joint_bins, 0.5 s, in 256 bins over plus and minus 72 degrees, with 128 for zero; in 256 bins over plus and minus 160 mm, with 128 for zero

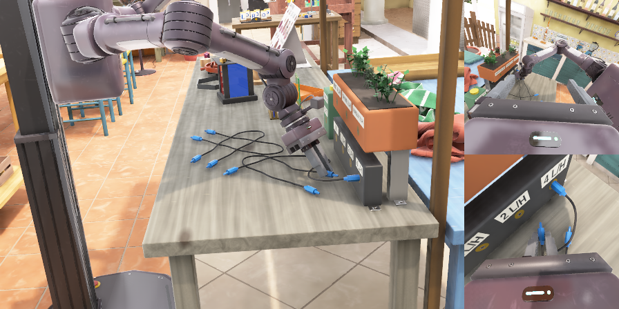R joints 100 49 -124 90 -65 -29 2, 576 -402 835, 36 -45 -82, -78 -63 0, 13. L joints 69 62 -39 110 -49 49 -91, 449 79 1236, -6 -98 -19, -98 2 18, 110. Torso joints 680. Base. Camera 154 -1510 1342, 17 92 -36, 98 -21 -8

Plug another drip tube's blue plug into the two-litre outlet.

130 152 130 144 151 126 76 0 128 128 128 128 128 128 128 255 129 128 128 128
